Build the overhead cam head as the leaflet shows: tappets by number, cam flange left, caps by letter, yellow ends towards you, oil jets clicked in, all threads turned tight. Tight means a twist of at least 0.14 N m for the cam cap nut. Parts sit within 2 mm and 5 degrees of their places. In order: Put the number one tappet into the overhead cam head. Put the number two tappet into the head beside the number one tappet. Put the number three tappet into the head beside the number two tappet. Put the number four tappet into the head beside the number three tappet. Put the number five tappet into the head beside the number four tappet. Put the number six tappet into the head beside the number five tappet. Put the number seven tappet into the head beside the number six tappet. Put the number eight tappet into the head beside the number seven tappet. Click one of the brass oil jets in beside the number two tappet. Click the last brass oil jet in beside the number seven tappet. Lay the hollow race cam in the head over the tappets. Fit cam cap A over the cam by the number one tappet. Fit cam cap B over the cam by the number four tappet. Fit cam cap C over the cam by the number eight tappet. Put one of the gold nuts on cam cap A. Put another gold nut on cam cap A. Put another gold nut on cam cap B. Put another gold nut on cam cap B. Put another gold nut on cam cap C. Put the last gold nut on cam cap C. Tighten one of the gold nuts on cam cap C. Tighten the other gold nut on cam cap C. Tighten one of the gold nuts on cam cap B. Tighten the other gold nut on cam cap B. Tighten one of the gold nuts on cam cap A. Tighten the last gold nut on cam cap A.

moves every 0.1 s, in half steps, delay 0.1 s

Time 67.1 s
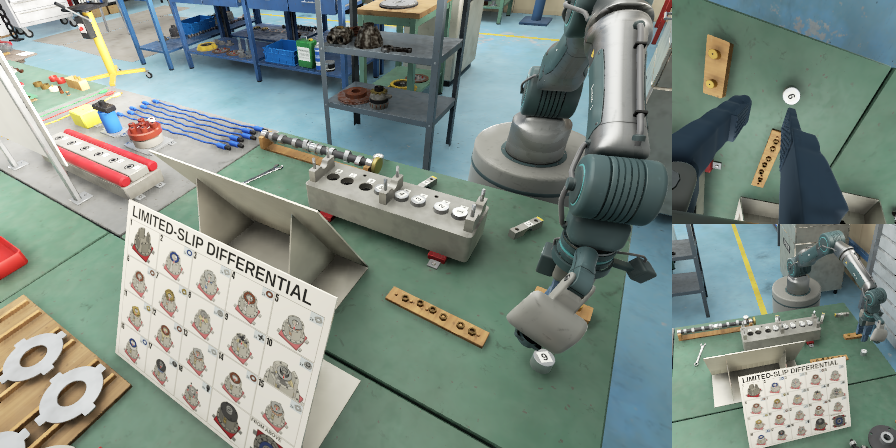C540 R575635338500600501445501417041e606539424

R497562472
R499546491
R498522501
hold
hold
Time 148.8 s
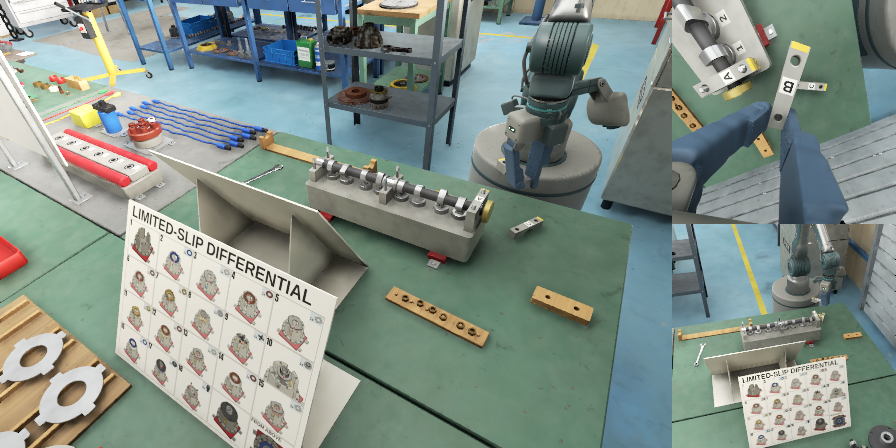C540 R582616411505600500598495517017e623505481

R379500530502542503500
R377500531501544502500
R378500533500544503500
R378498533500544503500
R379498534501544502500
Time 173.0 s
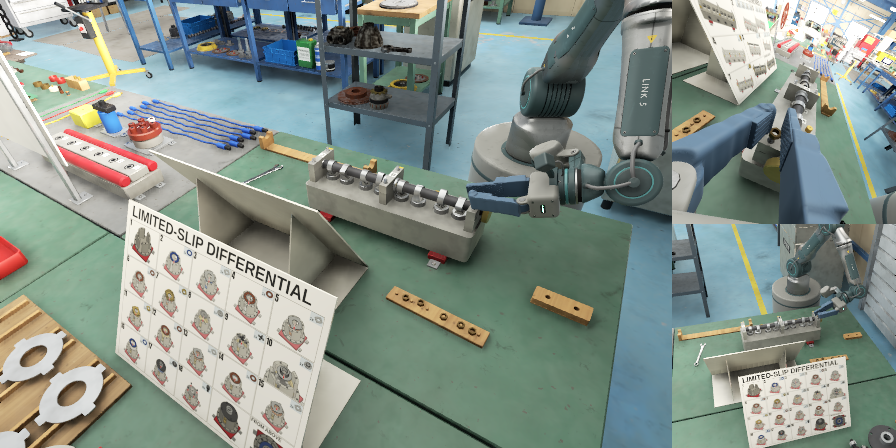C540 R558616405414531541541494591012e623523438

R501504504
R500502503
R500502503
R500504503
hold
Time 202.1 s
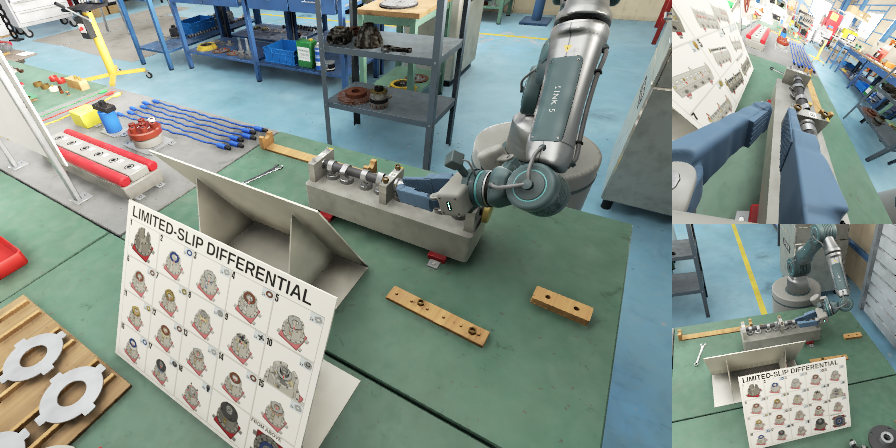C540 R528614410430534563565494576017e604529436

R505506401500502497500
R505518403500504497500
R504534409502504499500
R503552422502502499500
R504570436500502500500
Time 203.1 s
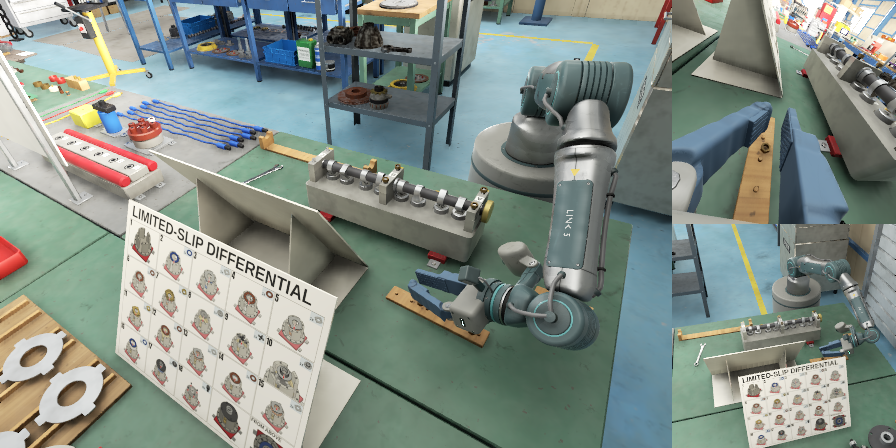C540 R530644374435535567569491571017e600571406

hold
R500500503
R500498503
hold
hold
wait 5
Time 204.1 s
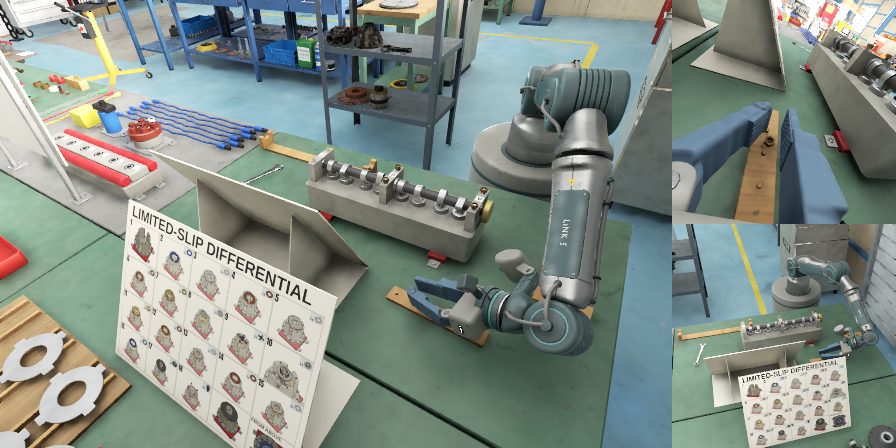C540 R530646374435535567569491572017e600572406

R500508503500498500500
R500516503
R501518502
R500514500
R500512503
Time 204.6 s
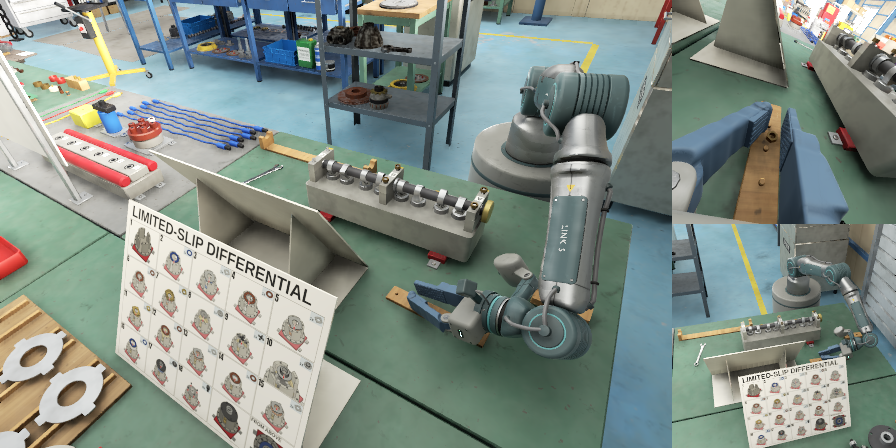C540 R530650374434535567568491572017e600573405

R500510503
hold
hold
R500500503499498498493
hold
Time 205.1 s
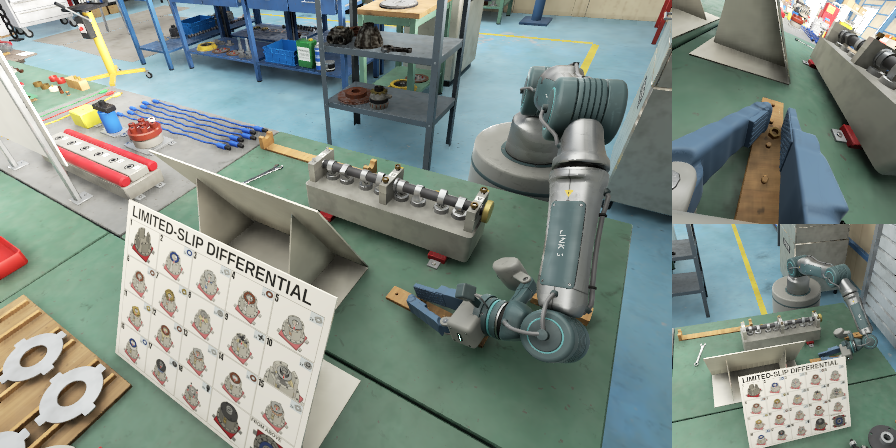C540 R530651374434536566568491573016e599575405

hold
hold
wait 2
R501484502
R500466503
R500438503
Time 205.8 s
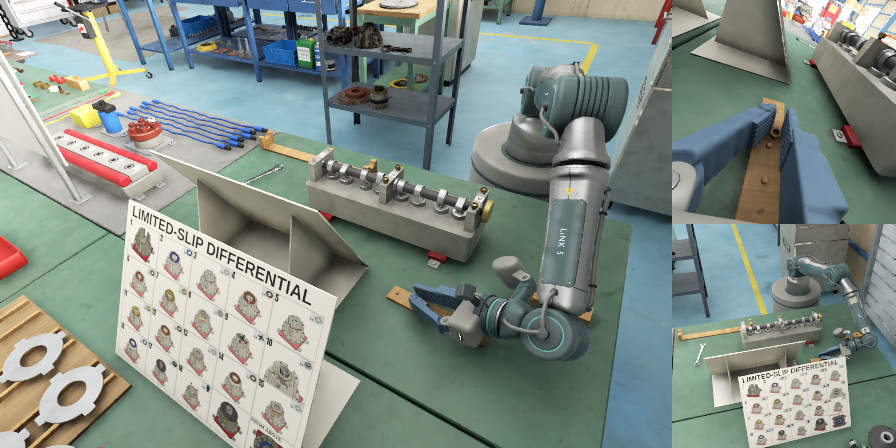C540 R530650374434536566568491573012e600572406

R497418507
R489404520
R480402534
R468414555
R456432573
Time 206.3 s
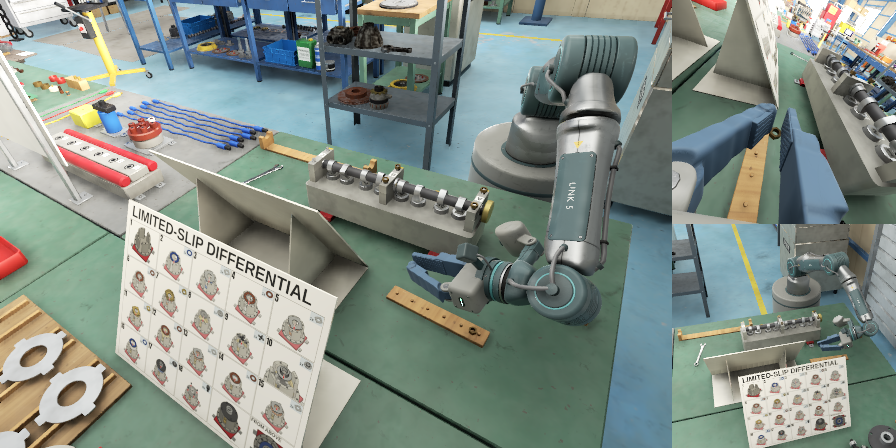C540 R528630377434536565568491573012e600558412

R448454586
R444472591
R444484594
R444488597
R444488597
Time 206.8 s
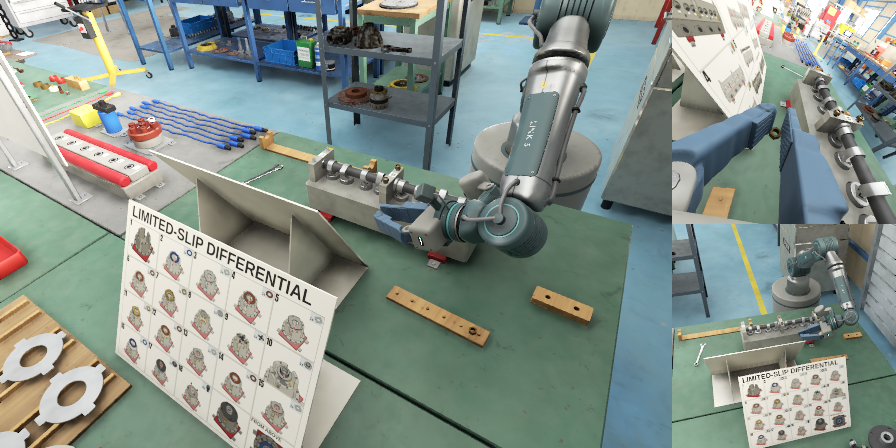C540 R512618402434536566568491573012e593540429

R445488595
R444488594
R444488594
R444488594
R445488595
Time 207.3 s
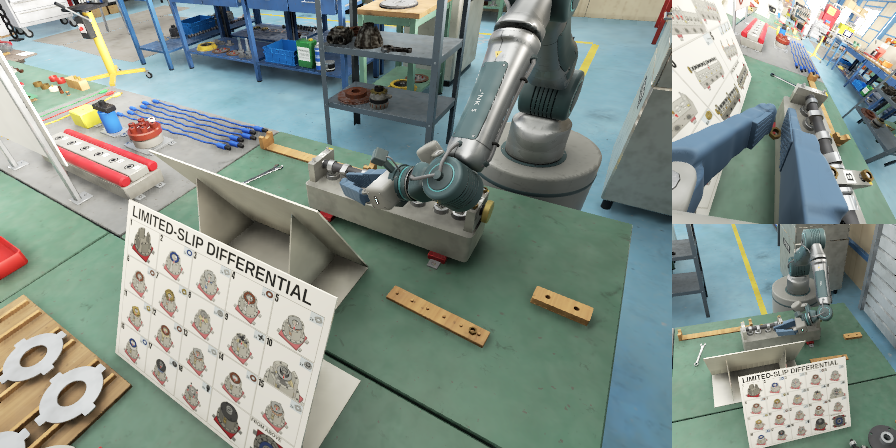C540 R498616426434536566568491573012e587533441

R447488594
R446488593
R444488591
R448490586
R465500564
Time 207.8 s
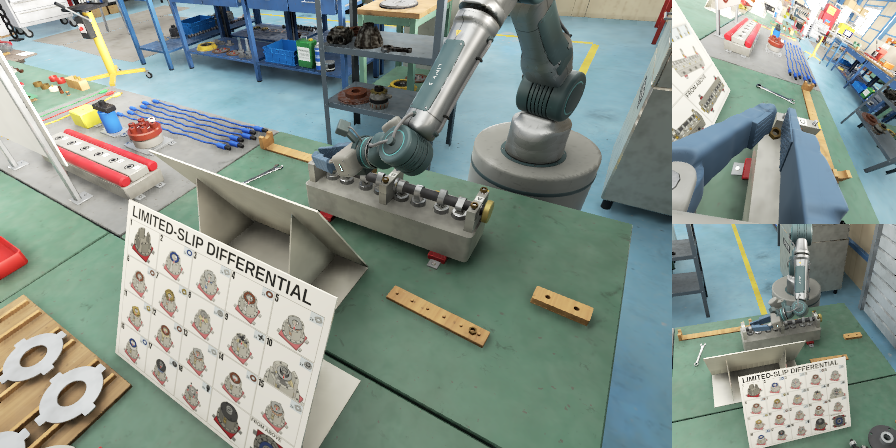C540 R482614451434536566568491573012e581529454

R481510538
R492508516
hold
hold
hold
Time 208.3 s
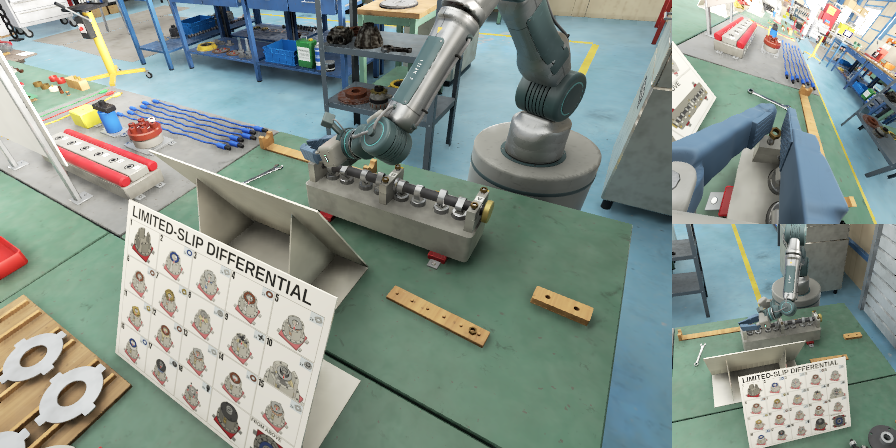C540 R476615461434536566568491573012e577529458

hold
hold
R506496498
hold
hold
R503498500
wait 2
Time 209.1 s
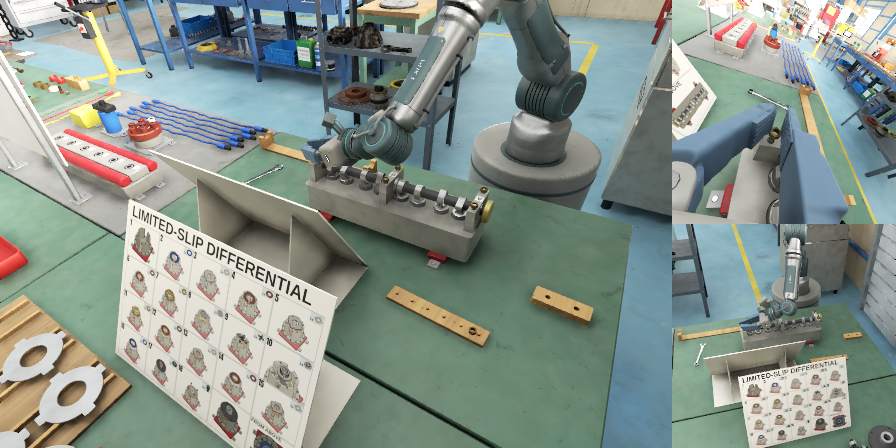C540 R476615461434536566568491573012e578529458

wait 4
R501502502499500498500
R500506503497500495500
R500506503
R503504500
R503504500
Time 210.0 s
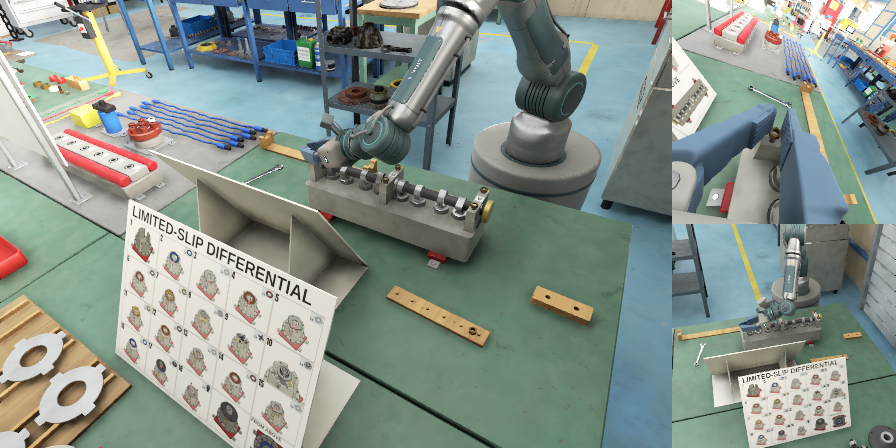C540 R476617461435538565568491573012e577529458

R503502500
R503502500
R503502500
hold
hold
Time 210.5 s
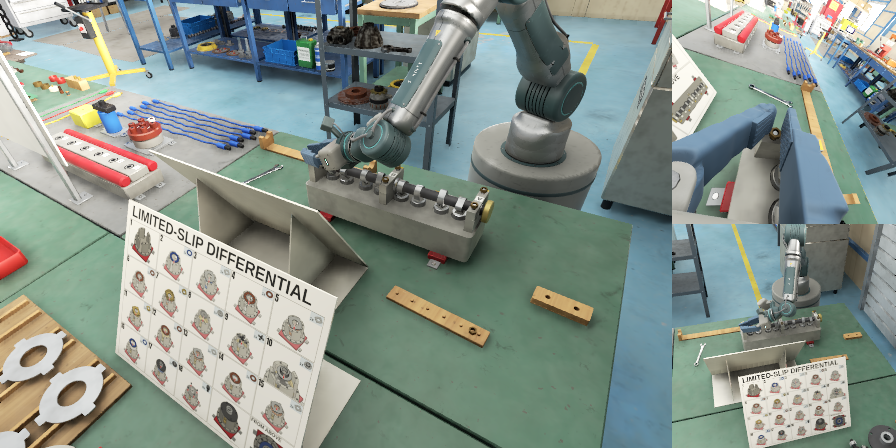C540 R476618461435538565568491573012e577530458

R503500500500500500505
hold
hold
hold
R503488500
R504470499
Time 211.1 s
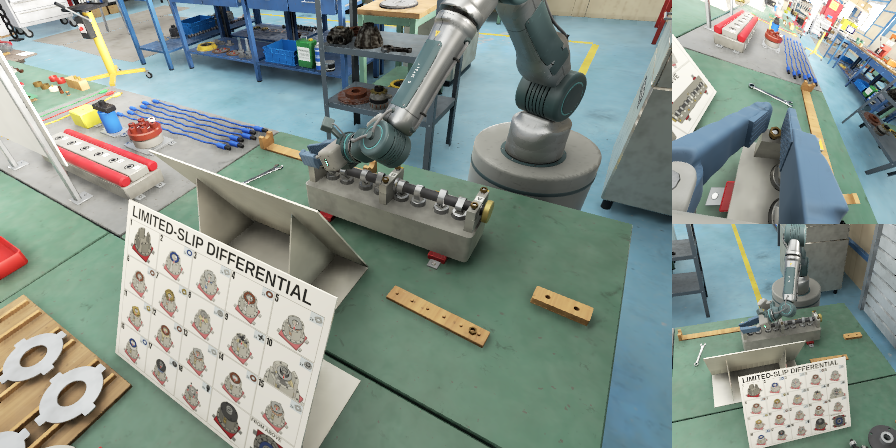C540 R476618461435538565568490573017e576530458

R519466482
R541478451500498500500
R555492426
R562498414501498502500
R563504413501496502500
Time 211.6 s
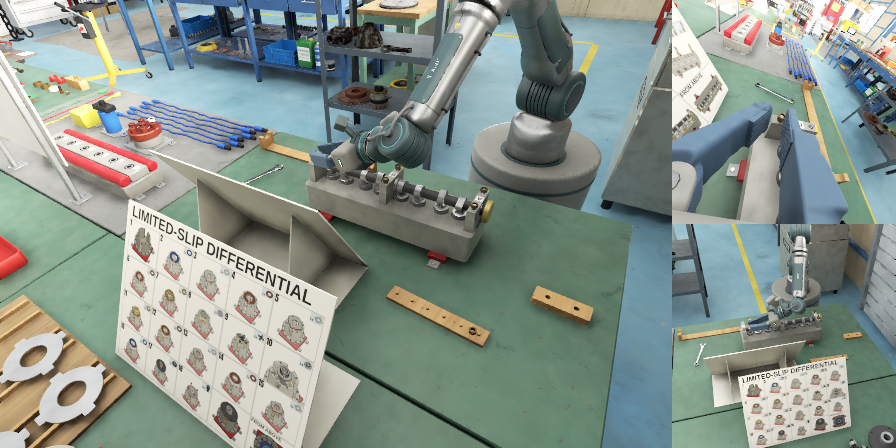C540 R485614449434538564567490574017e582527455

R563504413
R563502413500498500500
R565502412500496500500
R566504414
R563504413498496501500
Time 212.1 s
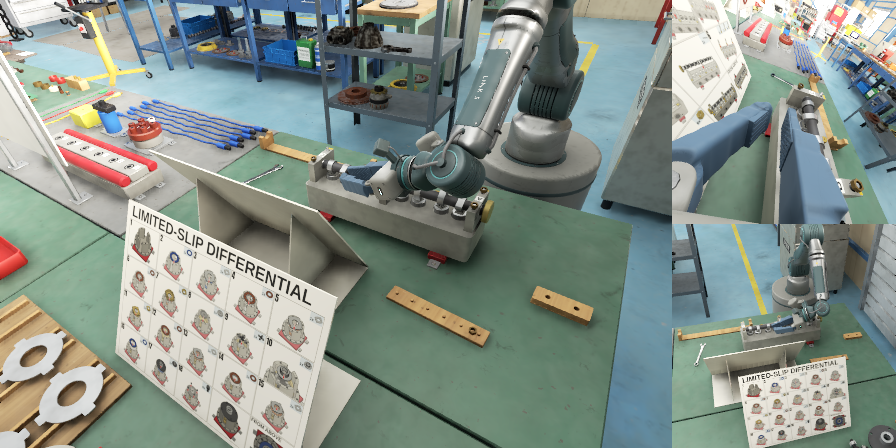C540 R502615425431537562564490576017e590530443

R563504413
R563502413500496500500
R563504413500496500500
R562504414
R561504413500496500500
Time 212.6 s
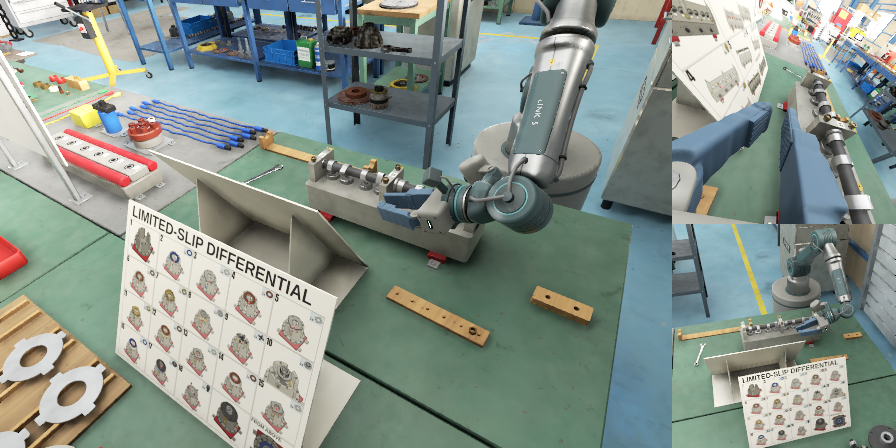C540 R519617400429537560562491578017e599535431

R561502413501496502500
R563502413501496502500
R562504414498496501500
R560510415498496501500
R560520418500496500500
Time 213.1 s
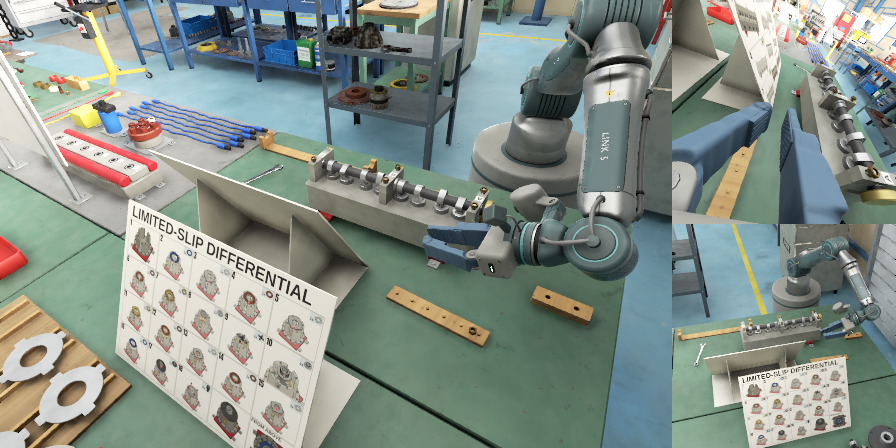C540 R536618376427537558559491580017e607545418

R554538425501496502500
R547558435
R536576450500496500500
R523590467
R511584485
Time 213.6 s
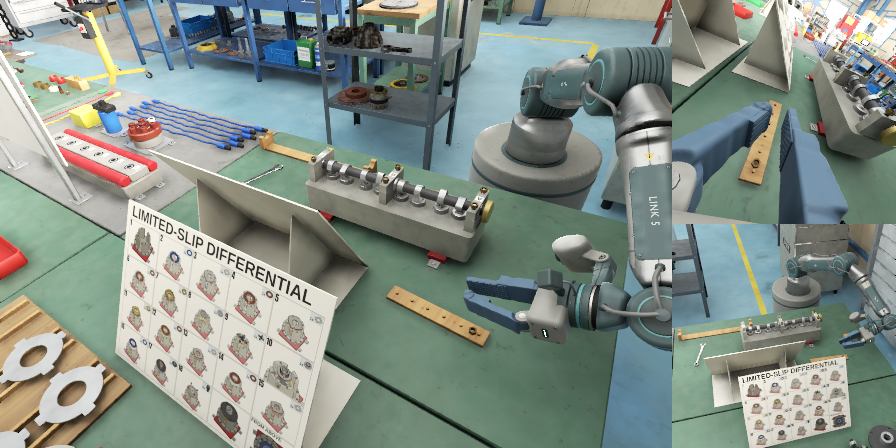C540 R549633358425536556557491582017e614564405

R504566495
R501538502
hold
R500500503
hold
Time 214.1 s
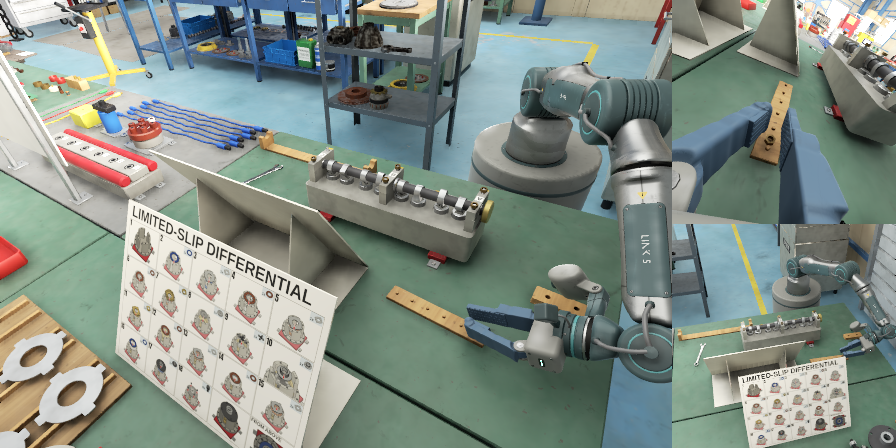C540 R550646356425536556557491582017e614575401

hold
hold
hold
R496498505
hold
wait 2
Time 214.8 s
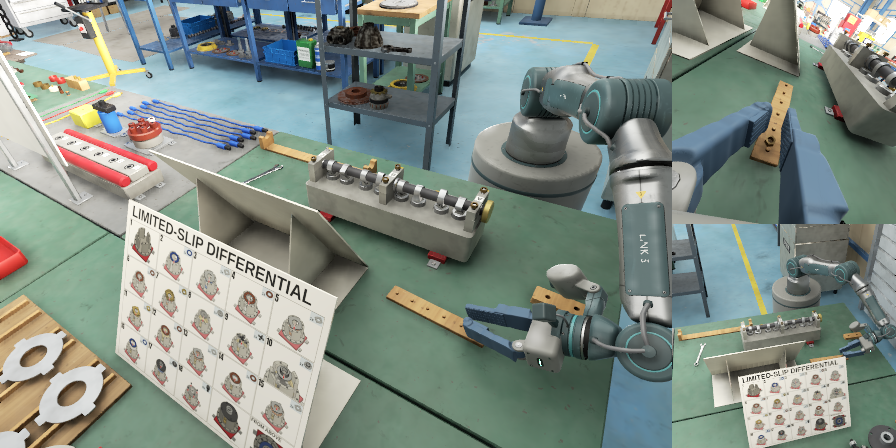C540 R550646356425536556557491582017e614575401

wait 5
R501506504
R502516506500502500500
R502518506
R500514503
R500510503
R500508503
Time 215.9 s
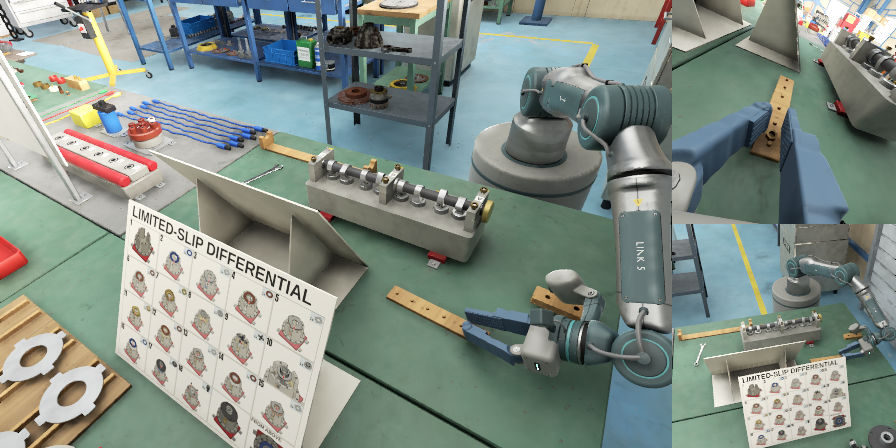C540 R550650356426536556557491581017e614578400

R501504502
hold
hold
R500498503500500500493
hold
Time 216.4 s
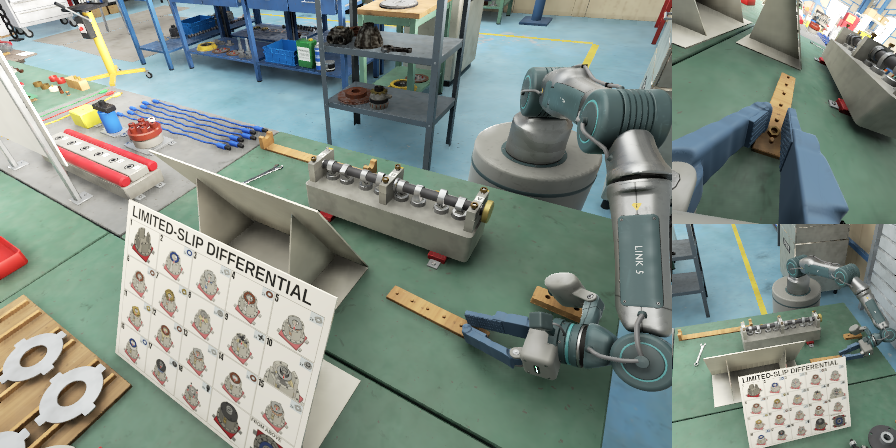C540 R550651356426536556557491581017e614579400

hold
hold
hold
hold
R500486503
R500468503
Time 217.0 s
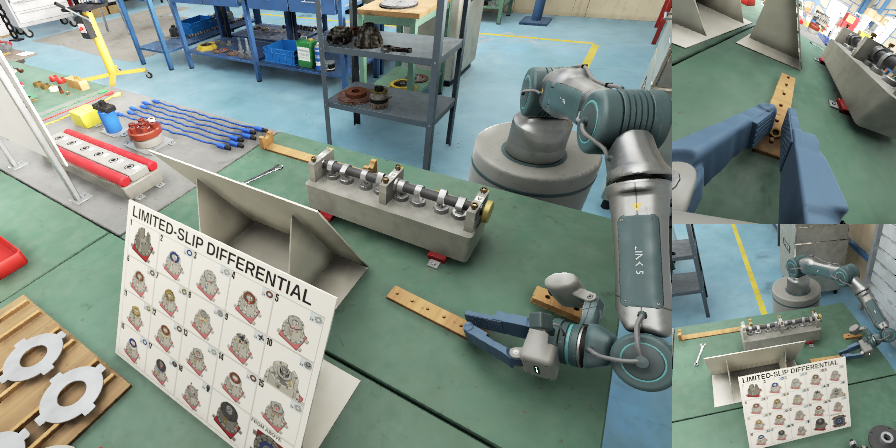C540 R550651356426536556557491581012e614579400

R498442504
R497420507
R493410517
R493440517
R494476509
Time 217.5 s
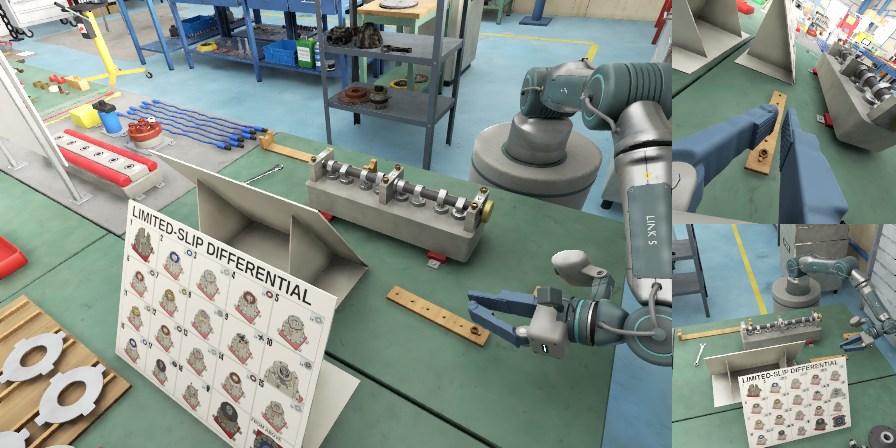C540 R550636358426536556557491582009e614567404

hold
hold
hold
hold
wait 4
R503492498500492500507
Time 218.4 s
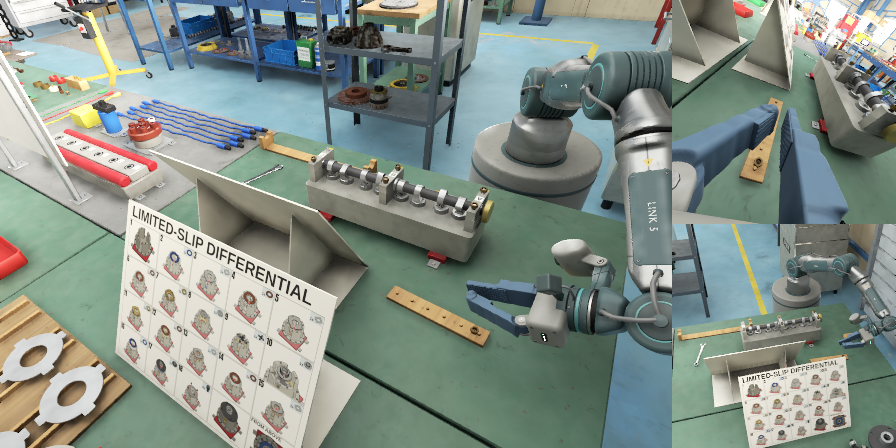C540 R549633358426536556557491581009e614566404

R507492493500486500500
R510524493500486500500
R508564497499490498500
R503570498
R501550502500498500500
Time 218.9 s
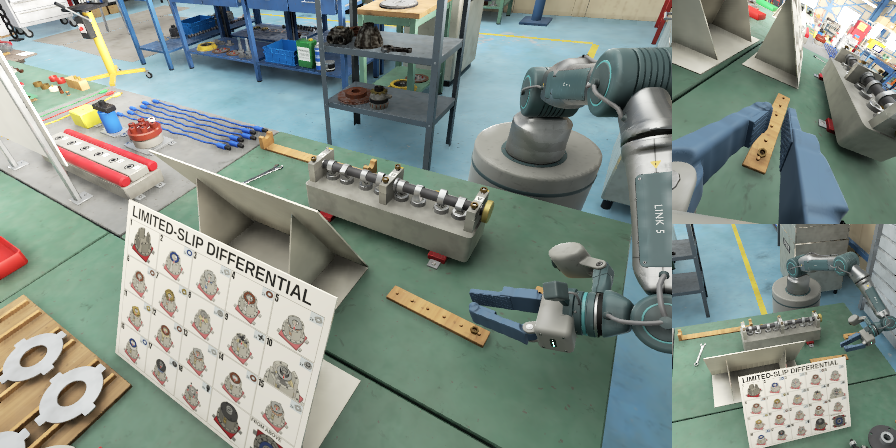C540 R551639357421536549550491586016e616566404

R500524503
hold
hold
hold
hold
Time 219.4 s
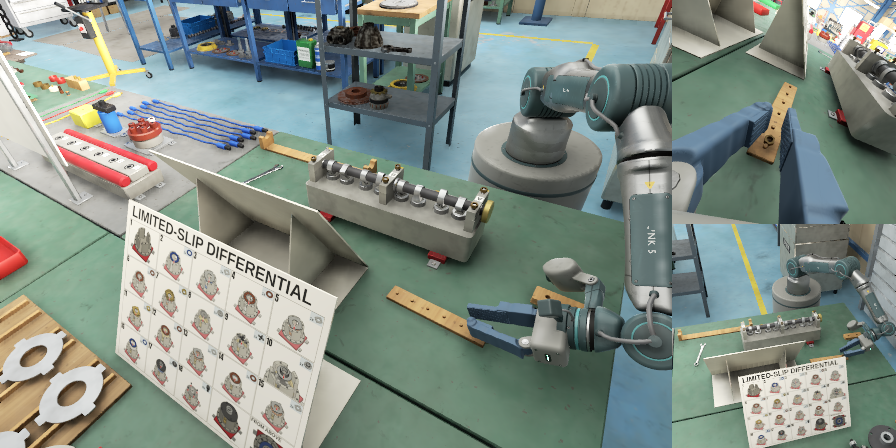C540 R551646356420536549549491587016e616570402

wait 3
R500506503
R500516503498500501500
R500518503
R500512503
R498508501
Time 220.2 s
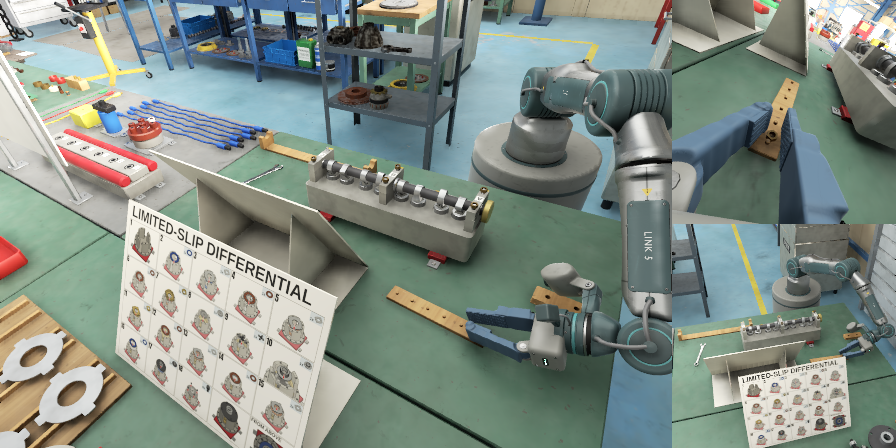C540 R551650356420536549549491587016e616572402

R498508501
hold
R500500503
R500498503499500498494
hold
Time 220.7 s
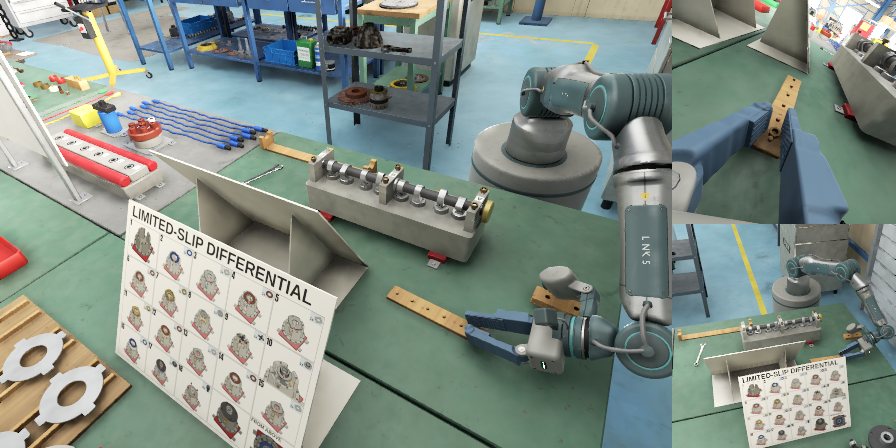C540 R550651356420536549549492587016e616573401

hold
hold
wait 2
R500484503
R500466503
R500442503
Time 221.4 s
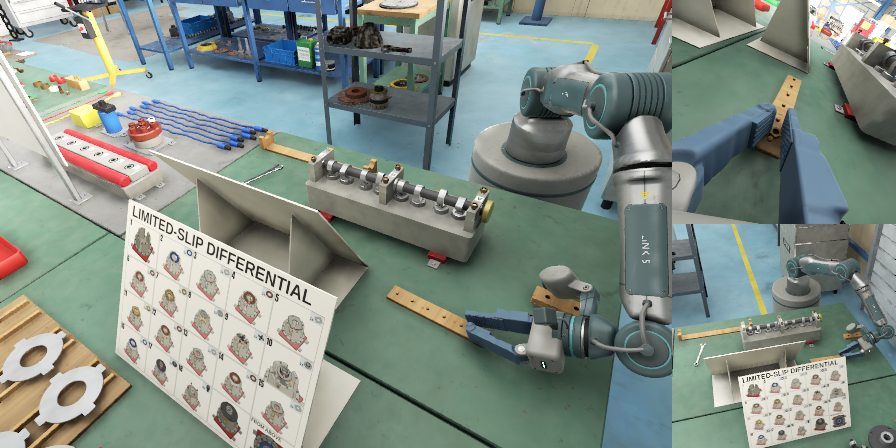C540 R550651356420536549549491587012e616572401

R497422507
R491406519
R482402533
R469414554
R461432572
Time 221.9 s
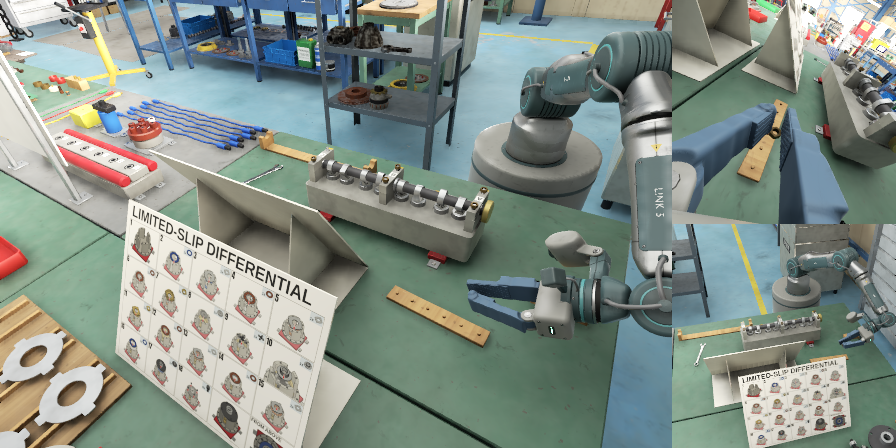C540 R548630360420537548549492587012e616557408

R453454585
R449474590
R447486594
R448490596
R448490596
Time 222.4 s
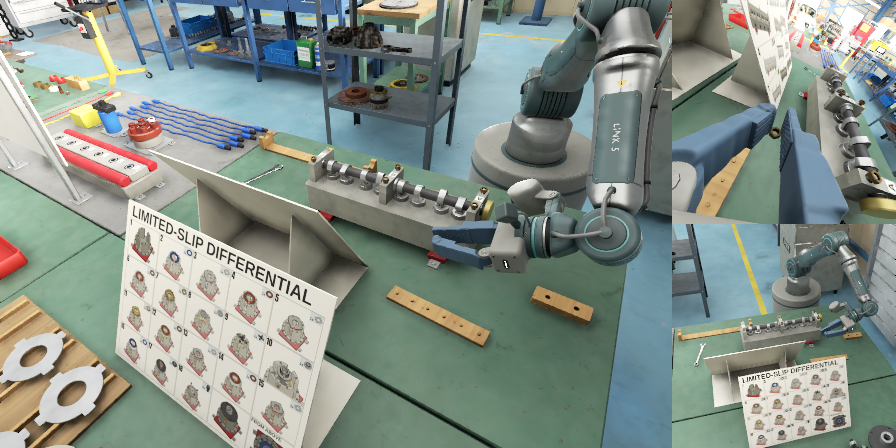C540 R536619382420536548549492587012e610539423

R447492594
R447492594
R448492596
R448490596
R447490594
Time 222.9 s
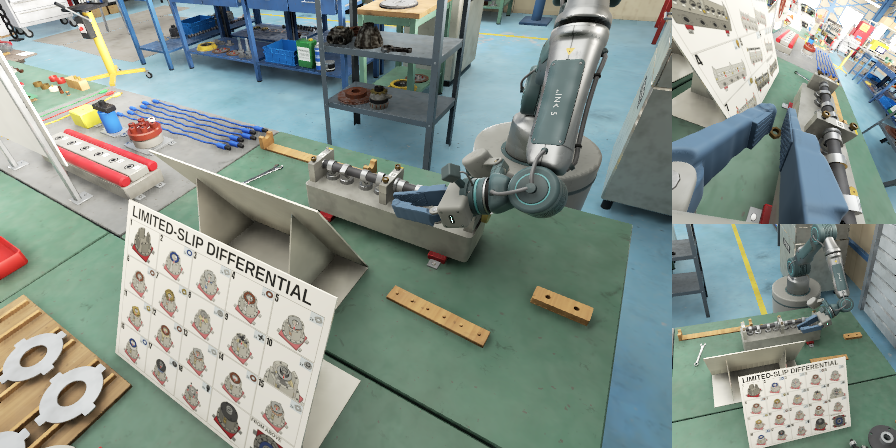C540 R521618407420536548549492587012e603528437

R447490594
R448492593
R450492595
R448490593
R448490593
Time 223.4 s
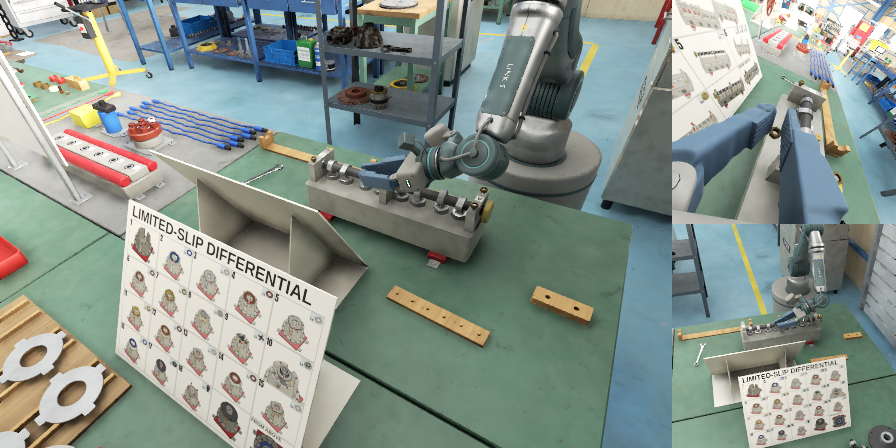C540 R506616433420536548549492587012e597522451

R448492593
R448492593
R448490593
R450490592
R453492585
